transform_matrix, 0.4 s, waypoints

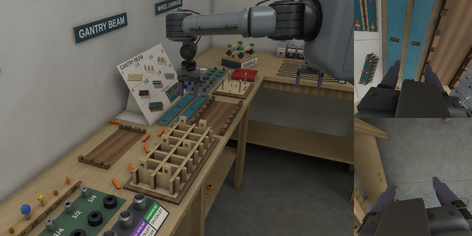R 534 -196 930, 0 0 -100, -43 -90 0, 94. L 491 437 957, 0 0 -100, -56 -83 0, 60. Base. Camera -873 726 1551, 88 -15 -46, -17 -98 -1
right matrix: 0.901 -0.435 0.000 0.534 -0.435 -0.901 -0.001 -0.196 0.000 0.001 -1.000 0.930; gripper: 0.094
left matrix: 0.832 -0.555 -0.003 0.491 -0.555 -0.832 -0.003 0.437 -0.001 0.004 -1.000 0.957; gripper: 0.060
base: 0.000 0.000 0.000

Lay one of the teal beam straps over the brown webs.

right matrix: 0.901 -0.434 -0.001 0.534 -0.434 -0.901 0.000 -0.196 -0.001 0.000 -1.000 0.930
left matrix: 0.831 -0.556 0.001 0.526 -0.556 -0.831 0.006 0.417 -0.002 -0.005 -1.000 0.908
